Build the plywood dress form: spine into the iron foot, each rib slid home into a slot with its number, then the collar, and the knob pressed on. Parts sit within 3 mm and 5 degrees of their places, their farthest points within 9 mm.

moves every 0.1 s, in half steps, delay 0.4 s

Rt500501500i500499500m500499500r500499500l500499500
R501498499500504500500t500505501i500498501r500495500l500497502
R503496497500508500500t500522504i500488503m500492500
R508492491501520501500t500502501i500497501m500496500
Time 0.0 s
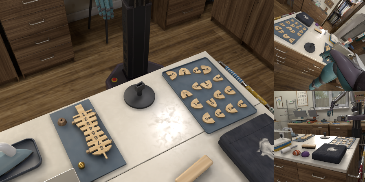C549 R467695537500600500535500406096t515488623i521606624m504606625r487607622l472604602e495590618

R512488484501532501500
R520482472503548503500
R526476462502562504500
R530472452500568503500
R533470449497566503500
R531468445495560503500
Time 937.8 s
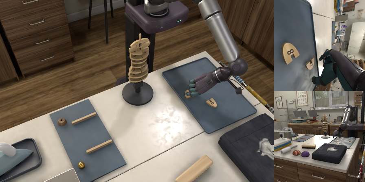C549 R567758473462574556428514432042t515508624i515586626m506544574r490540566l479539560e567667530

R500510492512544538500
R501516493513546536500
R500522494513540530500
R499526499511532521500e520628478
R499526501508520512500e528600493
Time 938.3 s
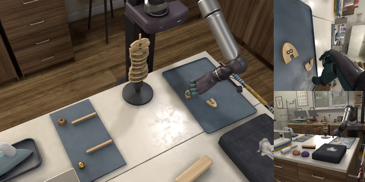C549 R567757472459572556427512433042t515508624i515586626m506544574r490540566l479539560e568669529

R500518503e524562503
Re516534503
hold
hold
hold
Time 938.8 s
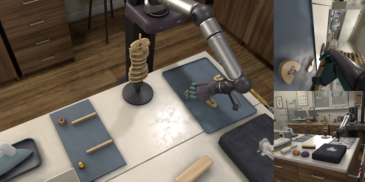C549 R567761471463560571411501454042t515508624i515586626m506544574r490540566l479539560e573694522

hold
hold
hold
R496500502
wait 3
R496506502
R496512502499502501500
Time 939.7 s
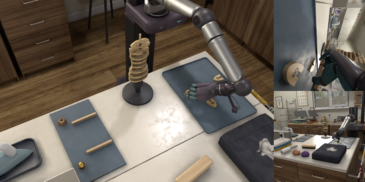C549 R567762471464559572411500455042t515508624i515586626m506544574r490540566l479539560e575697523

R493524502
R492530500500504500500
R492530500
R493526499
hold
R497508500
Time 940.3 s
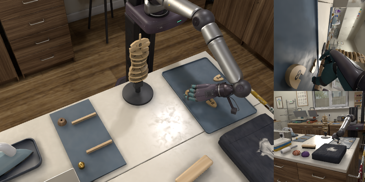C549 R567765471464559572410500455042t515508624i515586626m506544574r490540566l479539560e575699523

Rt501500500
Rt502507500i501495500
hold
Rt502506500
R497504503t502504500i501495500
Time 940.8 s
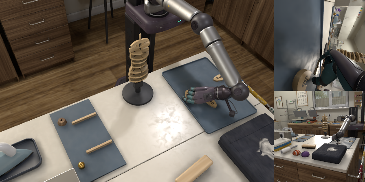C549 R566768470465559573410500457042t513507624i514586625m506544574r490540566l479539560e574703521

Rt502504500
Ri502495500
Rt503504500i502500500
hold
Rt503504501
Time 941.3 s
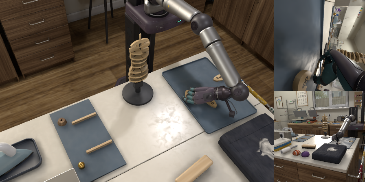C549 R566768470465558573410500457037t512512624i513584625m506544574r490540566l479539560e574703521

Rt503501501i502497501
R497504503499500499500t503505500i502492500m500500499r500500499l500500499
Rt503509499i502487500m500500497r500500497l501500497
Rt503511498i502486499
Rt503511499i502487499m500500497r500500497l501501497
Rt503511499m500500497r500500497
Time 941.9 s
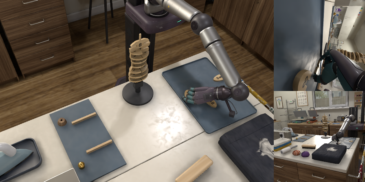C549 R566768470465558573410500457034t512515624i514584625m506544574r490540566l479539560e574703521

Ri503487499m500500497r500500497l500500498
Rm500500497r500500497l500500498
hold
Rt504511499i503486499m500500497r500501497l500501498
R499502501
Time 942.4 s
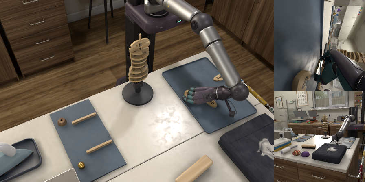C549 R566768470465559573410499457029t512518624i513581625m506544569r490540561l479540555e574703521

R499494501m500500497l500501498
R497484503t503511498m500501498r499501499
R497472506501496499500
R496460510500490500500
R494458516501476501500t501512498i501488498m500500499r500501499l500501499
R493460523500462503500
R489466530499446504500
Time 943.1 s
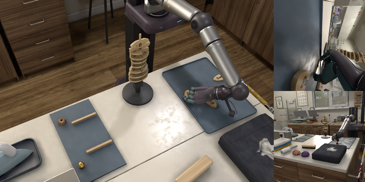C549 R566767470465559573410500457029t514518624i515580625m506545564r490541557l478541552e574702521

R489468536497434506500
R488472537496428510500
R489476536495428512500
R491484535491438513500
R492490530488454513500
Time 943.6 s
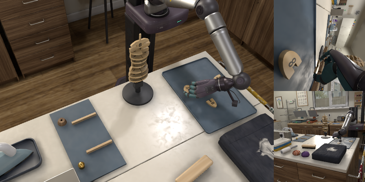C549 R564761473453558566418499443030t514517624i515579625m506545563r490542556l478542551e578686527

R495500530488482511500
R497508530490512508500
R498514533495538503500
R498520538500558497500
R495522544504568490500
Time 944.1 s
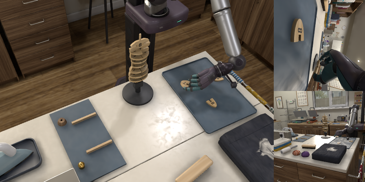C549 R562756479424555535452489413030t514517624i515579625m506545563r490542556l478542551e583667542

R493524550508570485500e472532453
R489524552508564483500e469520459
R488522549508554483500
R491522540506540484500
R493520529505528488500e472504475
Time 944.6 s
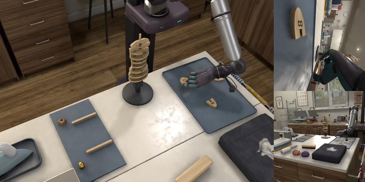C549 R562760486437556553430488430030t514517624i515579625m506545563r490542556l478542551e584671539

R495518517e475506477
R495518509e478508480
R497518503
R497516500
R499510501
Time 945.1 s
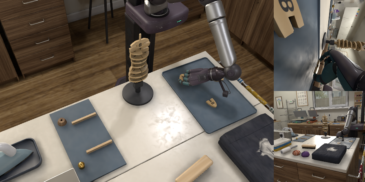C549 R562764495462559571411498454030t514517624i515579625m506545563r490542556l478542551e578673533

hold
hold
hold
Rt500509499i500491499r500501500
Rt500503500i500497500
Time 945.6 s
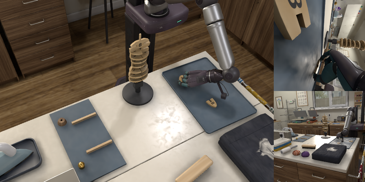C549 R561767495464559572410499456030t514517624i515579625m506545563r490542556l478542551e576675531

Rt500499500i500501500r500499500
Rt500497500i500503500r500499500
Rt500495500i500505500
Rt500489500i500509500m500499505r500499504l500498503
Rt501491500i500505500m500498507l500499503
Rt501495500m500498507r500499507l501498505
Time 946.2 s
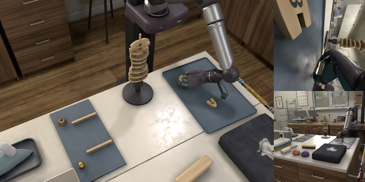C549 R561767495464559572410499456032t514516624i515581625m506545563r490542556l478542551e575675531

Rm500500506l501499503
Rm500501504r500500504
R497498500m500501503r500500502l500500502
R497496500r500500502
R497494500l500500502
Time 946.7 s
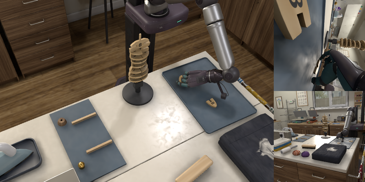C549 R561767495464559572410499456045t515506624i515588625m506543569r490541561l478540554e575675531

R499484501l500500502
R499476501i500499500l501499502
R499464501499496499500t500504500i500494500l501500501
R499456501499490499500t500502500i500498500
R499458504499476499500t500504500i500496500
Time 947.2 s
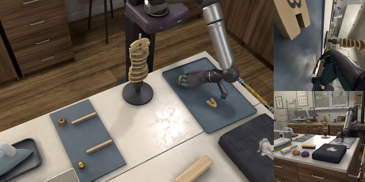C549 R561767495464559572410499456045t515505624i515588625m506543574r490540566l478540558e575675531

R500466506499462499500t500499500i500502500
R503476508497444497500t500499500e517444553
R503482508497432497500e516438563
R503484508497424495500e511432569
R502488510498420493500e502430569
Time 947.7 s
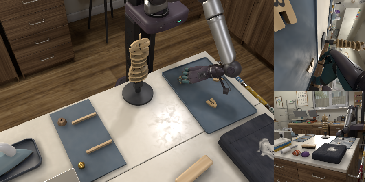C549 R561760495459559569413499450040t515509624i515584625m506543574r490540566l479540559e575669533

R502490510500420492500
R501492511501418493500
R501494511501418493500
R499496513504418493500
R498498511504418493500
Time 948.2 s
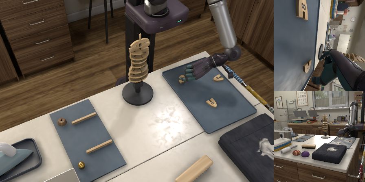C549 R561757496435562544444500417042t515507624i515586625m506543574r490540566l479540559e577657544

R498498511505418494500
R496498510505418494500
R495498512507420495500
R495500512505420497500
R494500513505418497500
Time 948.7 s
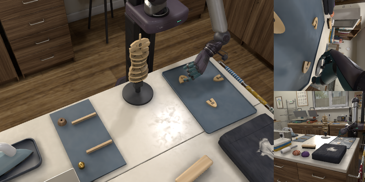C549 R561757496424565506495503400042t515507624i515586625m506543574r490540566l479540559e573645556

R494502513504418498500
R492502512506418500500
R492502512504418501500
R492502512501418501500
R492502512500416500500
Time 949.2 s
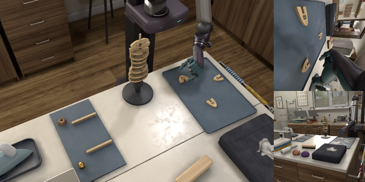C549 R561756496432567468547506412042t515507624i515586625m506543574r490540566l479540559e566637564

R493502510499416499500
R493502510497416500500
R492502509496416499500
R490502508493416496500
R489504506493416493500
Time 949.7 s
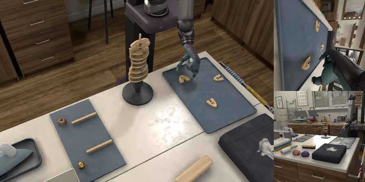C549 R560757496453567442582508443042t515507624i515586625m506543574r490540566l479540559e554633562

R488506505491418492500
R488510505492420490500
R486516504491428489500
R489520503494438489500
R490524505495454490500
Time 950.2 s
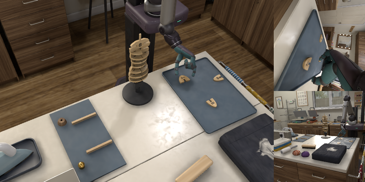C549 R560757497496564424600506499042t515507624i515586625m506543574r490540566l479540559e538634553

R493524505497470495500
R495518503498484496500
hold
hold
hold
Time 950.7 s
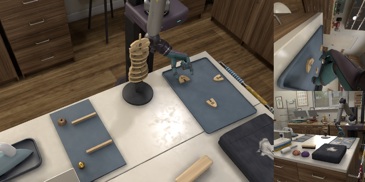C549 R560761497531560426592501540042t515507624i515586625m506543574r490540566l479540559e528641542

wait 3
R501498501
hold
hold
R501504501
R501512501499502501500
R504524501
R504532501497504500500
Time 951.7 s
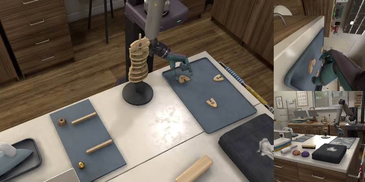C549 R560762497536559428590500544042t515507624i515586625m506543574r490540566l479540559e527644538

R504532501499504499500
R503526500499504499500
R501516501500504500500
hold
Rt502500500
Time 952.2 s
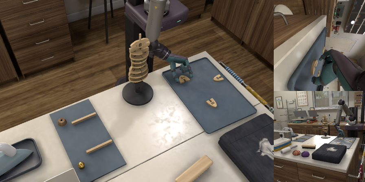C549 R560766497534559427590500543042t515507624i515586625m506543574r490540566l479540559e527646536

Rt502504500i501494500
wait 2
Rt503504500i502494500
Rt503504500
Rt503504500i502494500
Rt503499501i502494501
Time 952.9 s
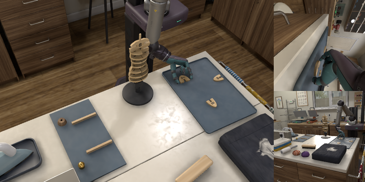C549 R561768497533558426591500541042t512508624i513585625m506543574r490540566l479540559e527649533

hold
Rt503499500
Rt503502500i502497500
Rt503506500i502493500m500500499r500500499l500500499
Rt503511499i502488499m500500497r500500497l500500497
Rt503512499i503487499
Rt503512499i503487499m500500497r500500497l501500497
Ri503487498m500500497r500500497
Ri503486498m500500497r500500497l500500498
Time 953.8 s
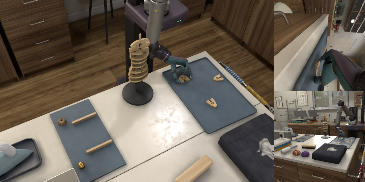C549 R561768497534558426591500541035t512512624i513581625m506544573r490540565l479540559e527649533

Rt503511499m500500497r500500497l500500498
hold
Rm500500497r500501497l500501498
R497502500
R497494500m500500497l500501498
R497484500m500501498r499501499
R500468500499504501500
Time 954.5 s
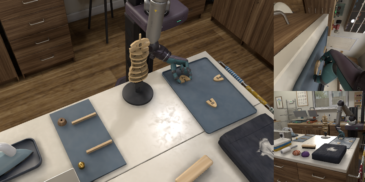C549 R561768497533558426591500541031t513515624i514578625m506544567r490540559l479540554e527649533

R503452497497510503500
R507442490492524506500t500512499m500501499r500502499l500501499
R509436484489538509500
R509430475486554512500
R508420470484564512500
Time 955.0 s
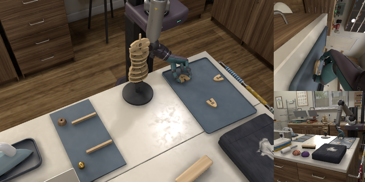C549 R561767497533559426591500541032t515515624i515578625m506544563r490541557l478541551e527647535

R501410466482572508500
R493402466482576505500
R476390467482578500500
R462380471481580497500
R442370478484580491500
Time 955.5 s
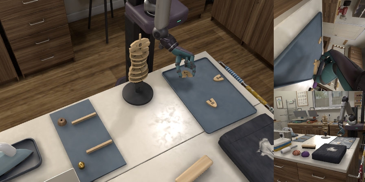C549 R562753492505553416599509512032t514514625i515577625m506545562r490543556l478542550e533636549

R428366484487578488500
R417370493494574486500
R412376496499570486500
R409386499504566487500
R406396499509564487500
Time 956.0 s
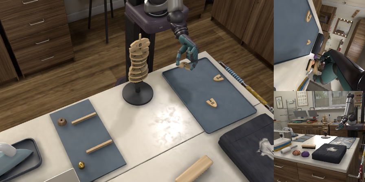C549 R554731485462544418592507461032t514514625i515577625m506545562r490543556l478542550e538625572

R405406498514560488500
R408422492515554489500
R414440488515544492500
R430462485511530494500
R448478486
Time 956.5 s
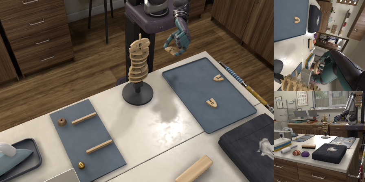C549 R536708485433547442565500424032t514514625i515577625m506545562r490543556l478542550e530622595

R468490490
hold
hold
hold
hold
